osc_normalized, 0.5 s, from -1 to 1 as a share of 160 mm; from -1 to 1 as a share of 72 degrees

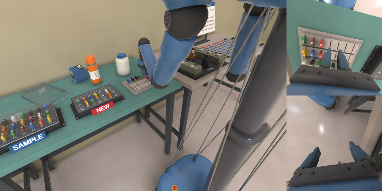R 212 -555 47, 0 0 -100, 97 24 0, 94. L 551 47 97, 0 0 -100, -2 100 0, 22. Base. Camera -234 568 614, 68 -42 -60, -56 -82 -6

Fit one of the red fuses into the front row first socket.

[0.000, 0.000, 0.000, 0.000, 0.000, 0.000, -1.00, 0.002, -0.290, -0.107, 0.004, 0.001, 0.000, 0.52, 0.000, 0.000, 0.000]
